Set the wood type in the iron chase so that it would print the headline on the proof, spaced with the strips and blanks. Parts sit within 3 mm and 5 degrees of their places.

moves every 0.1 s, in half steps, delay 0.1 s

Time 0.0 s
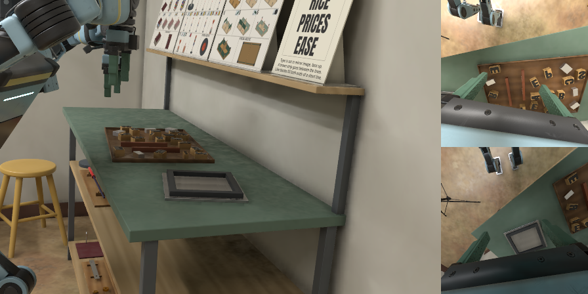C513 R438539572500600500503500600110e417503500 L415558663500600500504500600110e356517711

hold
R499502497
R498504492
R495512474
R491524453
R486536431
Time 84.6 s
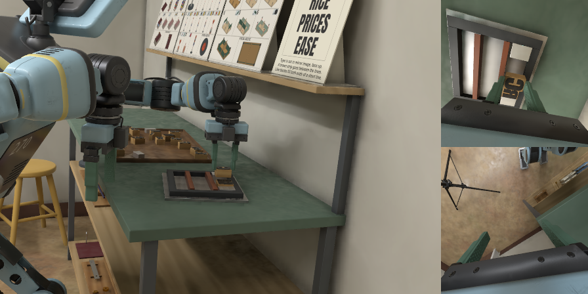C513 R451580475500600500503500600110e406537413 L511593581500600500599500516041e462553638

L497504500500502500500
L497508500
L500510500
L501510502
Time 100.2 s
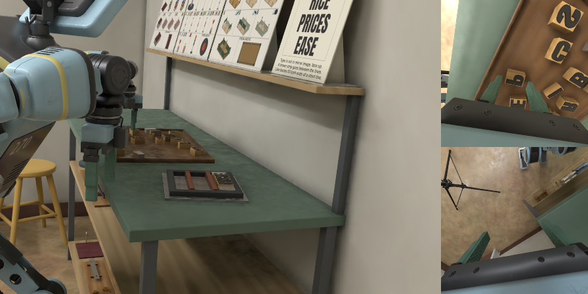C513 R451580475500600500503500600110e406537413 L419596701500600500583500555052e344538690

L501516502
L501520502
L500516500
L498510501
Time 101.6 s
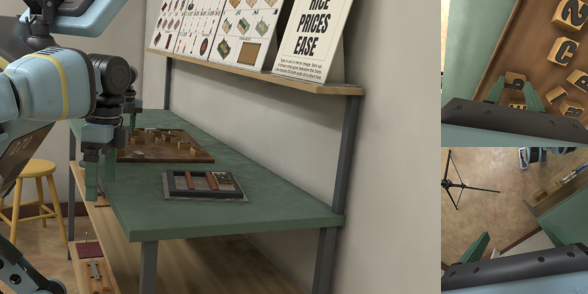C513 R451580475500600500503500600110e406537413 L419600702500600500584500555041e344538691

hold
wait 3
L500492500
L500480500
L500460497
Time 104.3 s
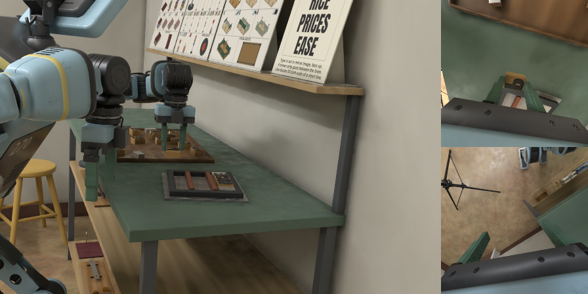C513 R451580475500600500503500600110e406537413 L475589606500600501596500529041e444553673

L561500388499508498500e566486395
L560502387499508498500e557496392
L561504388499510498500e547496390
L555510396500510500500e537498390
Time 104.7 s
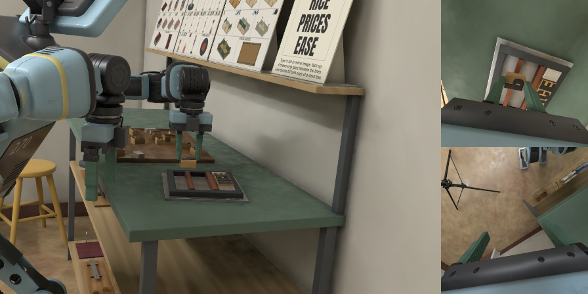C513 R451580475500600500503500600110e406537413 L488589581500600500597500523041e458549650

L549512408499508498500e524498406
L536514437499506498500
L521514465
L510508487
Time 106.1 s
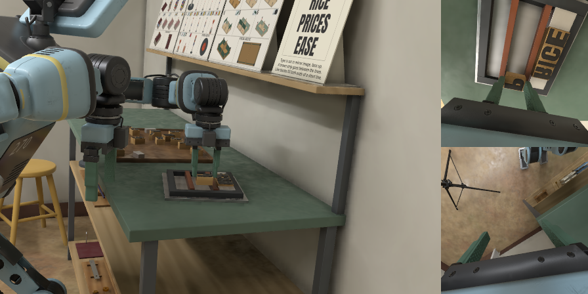C513 R451580475500600500503500600110e406537413 L499593560500600500599500516041e465549627

L500510500
L500510500
L500508500
L500508500
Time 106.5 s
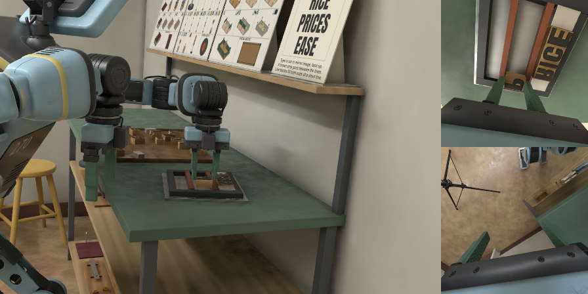C513 R451580475500600500503500600110e406537413 L499595560500600500599500515041e465550628

L502508499
L504508499
L504508499
L506508498
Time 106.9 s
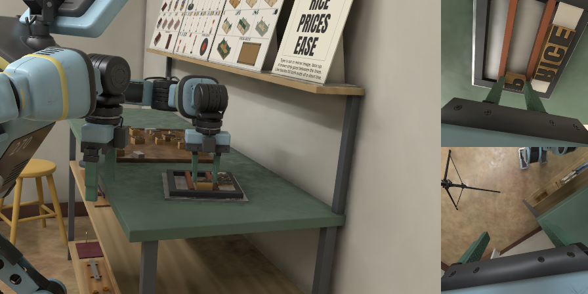C513 R451580475500600500503500600110e406537413 L500597560500600501599500515041e465551627

L506508498
L506508498
L504508499
L502510499
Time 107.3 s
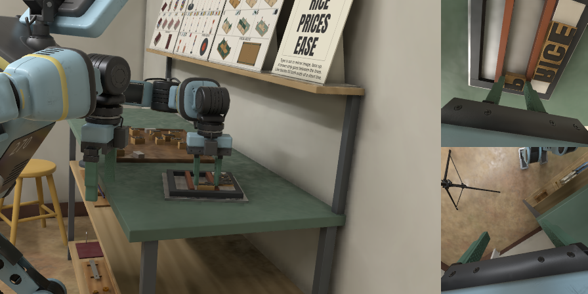C513 R451580475500600500503500600110e406537413 L501598560500600501599500515041e465552627

L500508500
hold
hold
L500502500499500498510
L500502500499500498504
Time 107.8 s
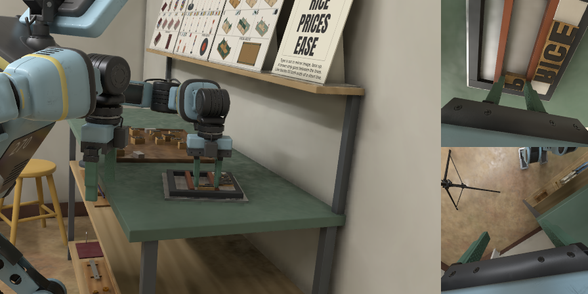C513 R451580475500600500503500600110e406537413 L501599560500600501599500515041e465553626

hold
hold
L500498500
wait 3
L500490500
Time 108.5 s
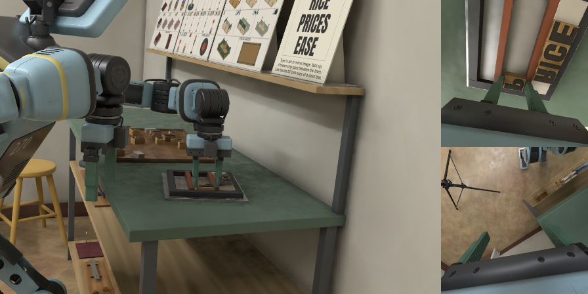C513 R451580475500600500503500600110e406537413 L501599560501600500599499515045e465553627

L500480503500500500507
L495468517
L490462539501498502500
L483470571500494500500e487484570
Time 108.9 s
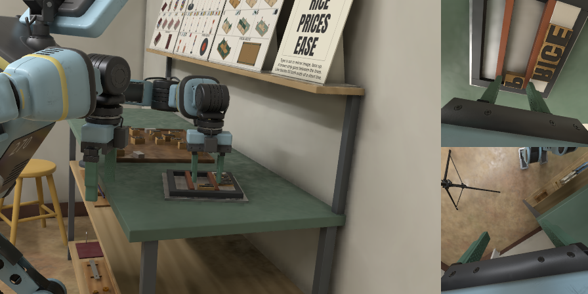C513 R451580475500600500503500600110e406537413 L500595561501600500599499515052e465551628

L474486598500492500500
L469498618498490501500
L467500625500490503500
L467500627501490502500e445502609
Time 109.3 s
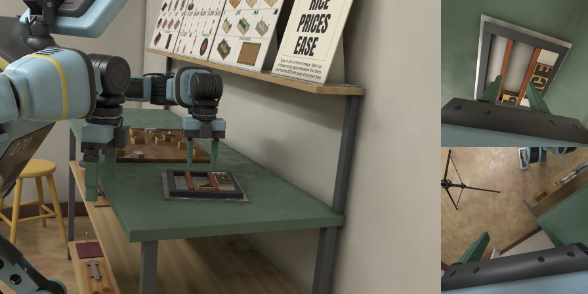C513 R451580475500600500503500600110e406538413 L495591581501600500598499521052e460550647

L466500626501490502500e435498607
L466502626501490502500e427500600
L466502626501490502500e419500594
L467500627500490500500
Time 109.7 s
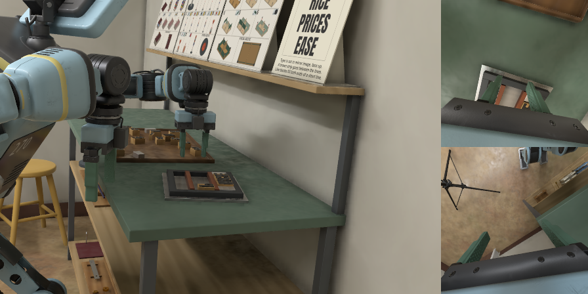C513 R451580475500600500503500600110e406538413 L487591608500600500596500528052e446550671

L467500627500490500500
L466500626501492502500
L467500625501492502500
L467500625501490502500
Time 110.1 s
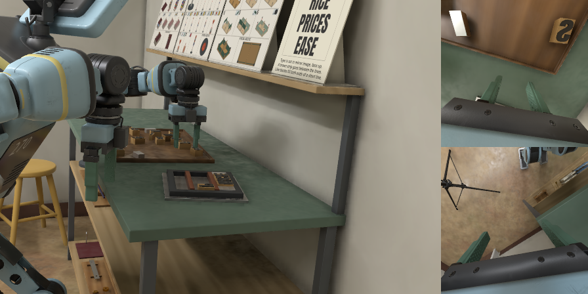C513 R451580475500600500503500600110e406538413 L480591636501600500594500535052e425550688

L466500626501490502500
L466500626501490502500
L467500625502490499500
L467500625502490499500
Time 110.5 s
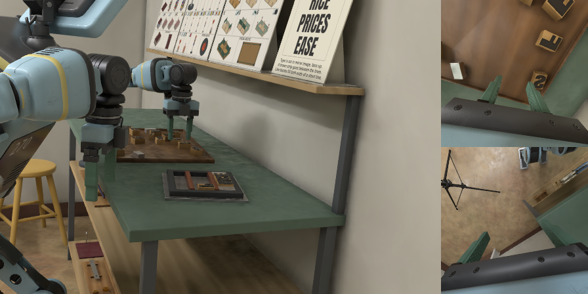C513 R451580475500600500503500600110e406538413 L472591663500600500591500541052e405549697

L467500625501490502500
L467502625501490502500
L469504623500490500500
L470510615500490500500
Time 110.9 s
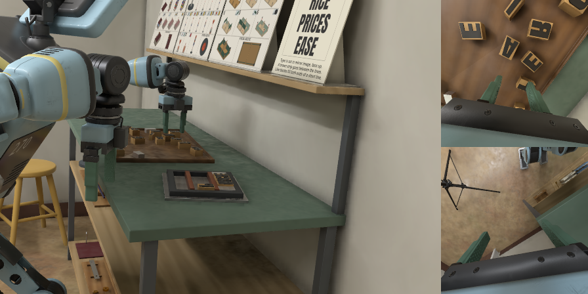C513 R451580475500600500503500600110e406538413 L464591690500600500588500548052e389546700

L474514601501492502500e474502503
L481516572e484506503
L490514542502496499500
L497510518
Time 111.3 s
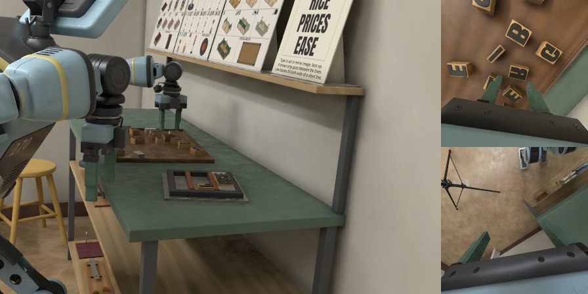C513 R451580475500600500503500600110e406538413 L458594712500600499585501553052e383546700

L498506504
hold
hold
hold
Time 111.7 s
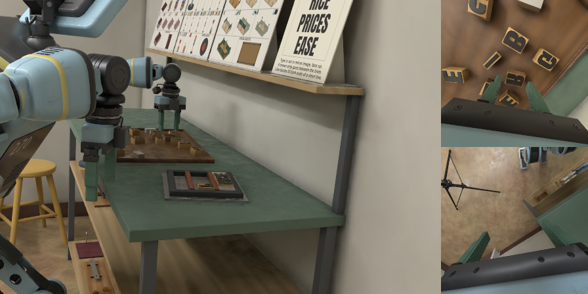C513 R451580475500600500503500600110e406537413 L458596714500600500584500554052e383546700

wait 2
L501504502500502500500
L503510500
L503516500500502500500
L500520500
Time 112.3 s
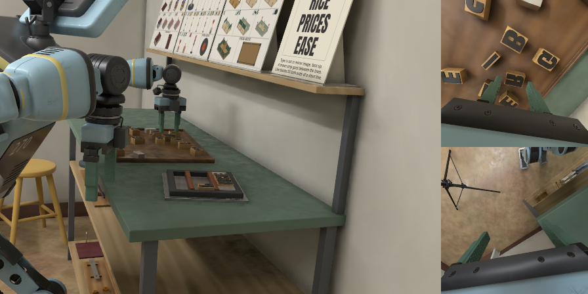C513 R451580475500600500503500600110e406537413 L458597714501600500585499553052e383546700

L500518500
L500510500
L500504500
hold
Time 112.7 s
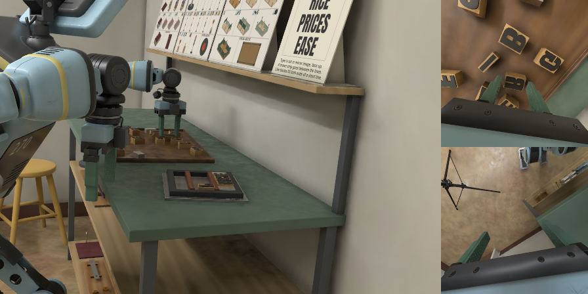C513 R451580475500600500503500600110e406537413 L458600714500600500585500553052e383546700

hold
L500500500500500500460
L500500500500500500460
L500500500500500500460
L500500500500500500490
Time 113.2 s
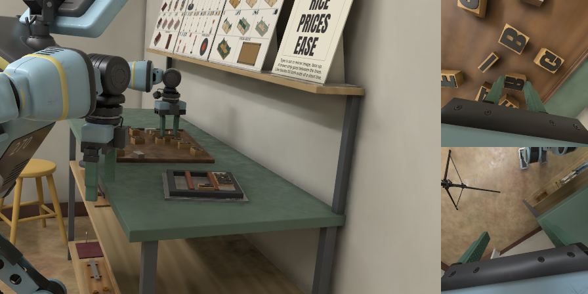C513 R451580475500600500503500600110e406537413 L458600714500600500585500553041e383546700

L500500500500500500490
L500500500500500500490
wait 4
L500490500
L500478500
L500460497
L502446490
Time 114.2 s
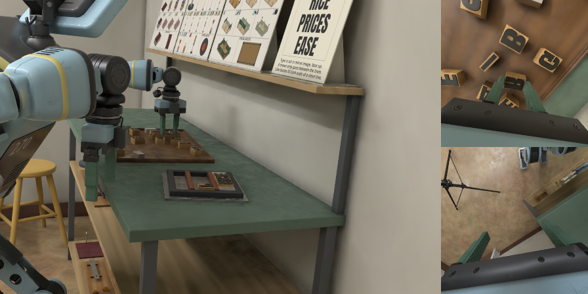C513 R451580475500600500503500600110e406537413 L458598714500600500585500553041e383546700

L509454467500504500500
L516474441501506502500
L523490411501506502500
L530498388500508500500
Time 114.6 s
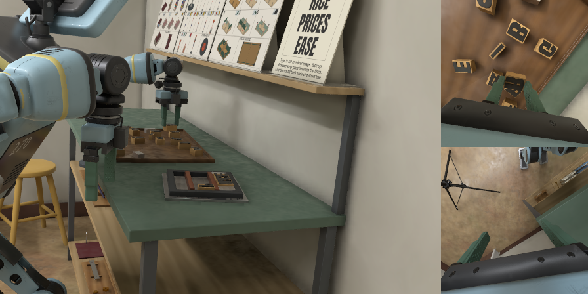C513 R451580475500600500503500600110e406537413 L460589707500600501586499551041e385546700

L533500378497510500500
L534500374497510500500
L534500374498510501500
L533500373500510500500e577506487
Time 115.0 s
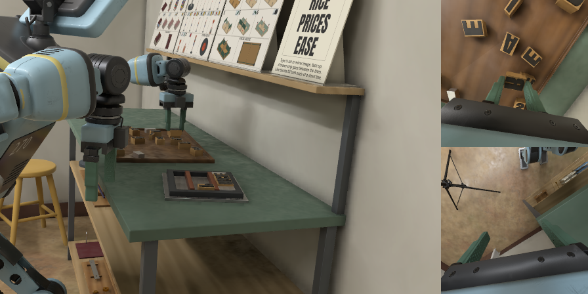C513 R451580475500600500503500600110e406537413 L467589682500600500589499545041e394547699

L533500373499510498500e580504478
L534500374499510498500e585506472
L534502374498510501500e593506463
L534500374498508501500e597504452
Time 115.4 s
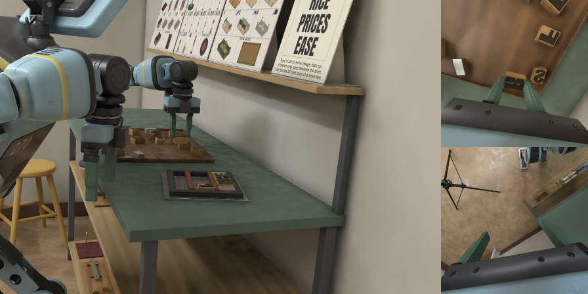C513 R451580475500600500503500600110e406537413 L475589654500600501592499538041e412549695

L534500374499508498500e595506446
L532500374499510498500e593502437
L532500374500510500500
L534498374500510500500
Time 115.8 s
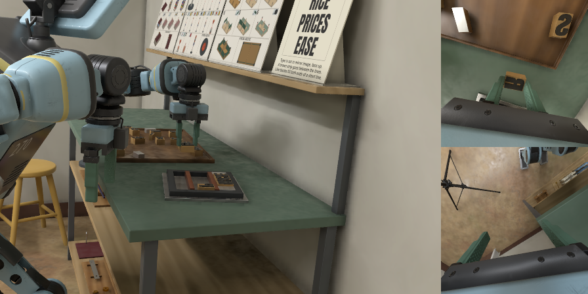C513 R451580475500600500503500600110e406538413 L483589626500600500595500532041e433550683

L534502374497510500500
L534500374497510500500
L534502374499510498500e565494399
L533504375499510498500
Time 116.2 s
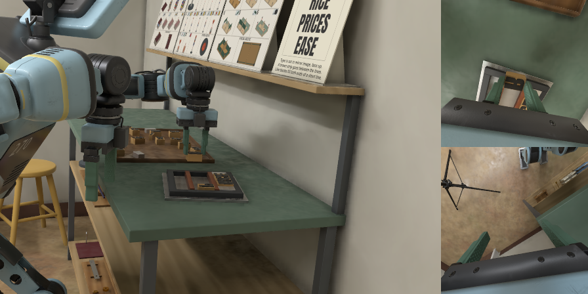C513 R451580475500600500503500600110e406538413 L490589599499600500597501524041e452550662

L529508384499508498500
L526514396500508500500
L520514427
L513512459499504498500
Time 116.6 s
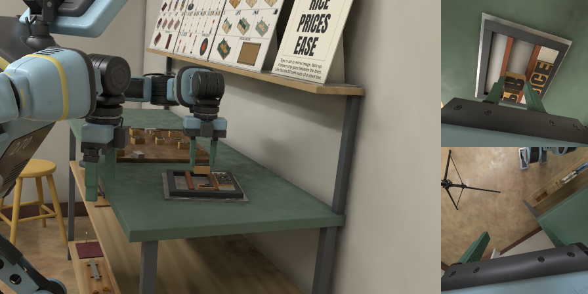C513 R451580475500600500503500600110e406537413 L497590574499600500598500518041e462550640

L506508485
L502504496
L500502500
hold
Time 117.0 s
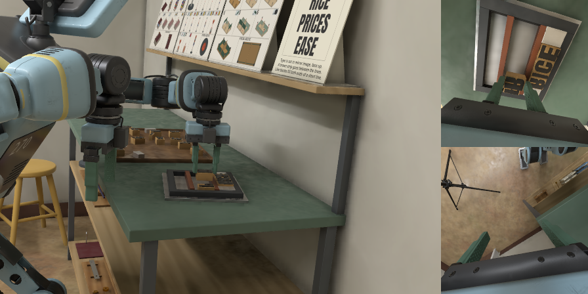C513 R451580475500600500503500600110e406537413 L499592568500600500599500516041e463550634

hold
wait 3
L497502500
L496504501500502500500
L497508500
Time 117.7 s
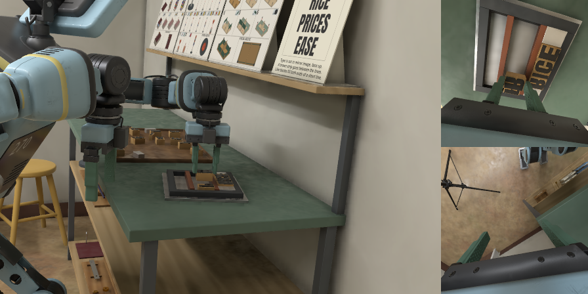C513 R451580475500600500503500600110e406537413 L499593568500600500599500516041e463551634

L500510500
L500510500
L500510500
L500510500
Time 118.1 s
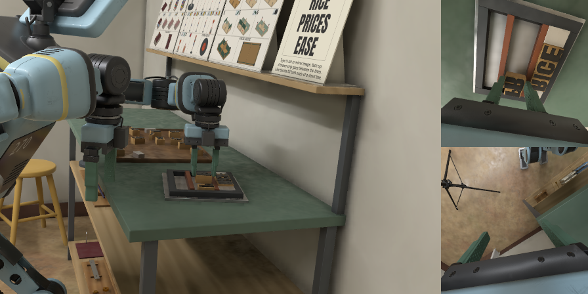C513 R451580475500600500503500600110e406537413 L498594568500600500599500515041e463552635

L502510499
L503508497
L503506497
L504506499
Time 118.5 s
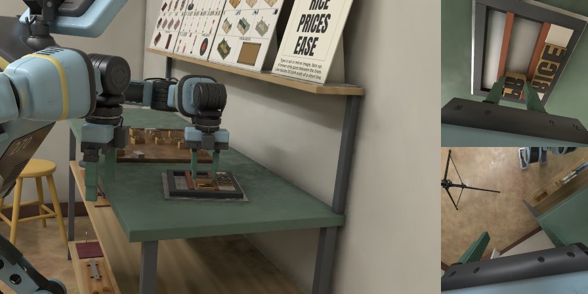C513 R451580475500600500503500600110e406537413 L499597568500600500599500515041e463553635

L504508499
L503508497
L503508497
L503508500
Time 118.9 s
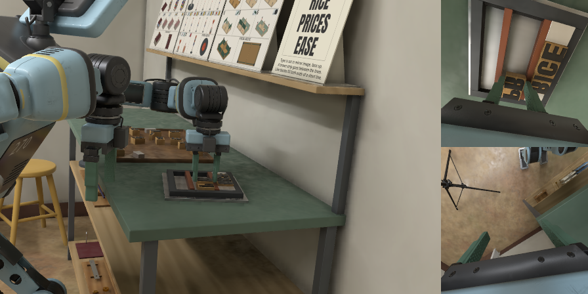C513 R451580475500600500503500600110e406537413 L499598567500600500599500515041e463554634

L502508499
hold
hold
hold
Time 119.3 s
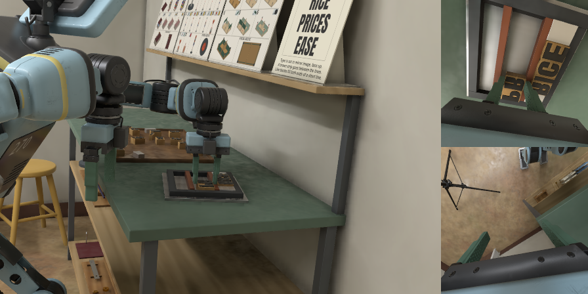C513 R451580475500600500503500600110e406537413 L500599567500600500599500516041e463554634

L500500500500500500510
L500500500500500500504e500492503
hold
hold
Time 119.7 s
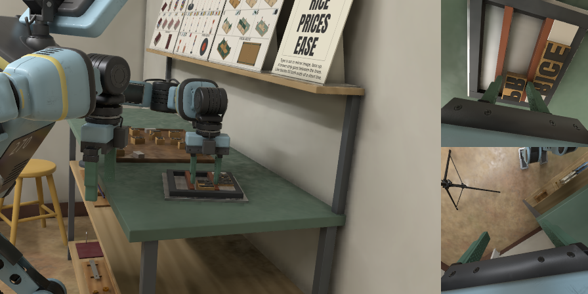C513 R451580475500600500503500600110e406537413 L499599567500600501599500516045e463554634

hold
hold
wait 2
L500490500
L498480504500500500505
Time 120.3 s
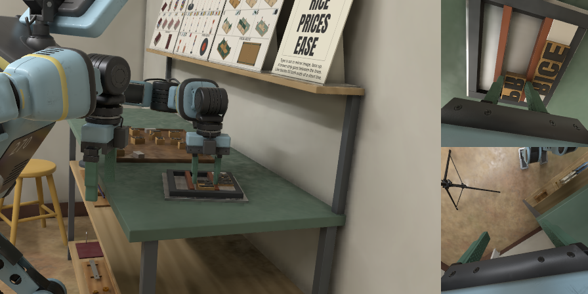C513 R451580475500600500503500600110e406537413 L500599567500600500599500516045e463553634

L493466516500496500500
L488460536500490500500
L475470564500482500500
L465488590500476500500
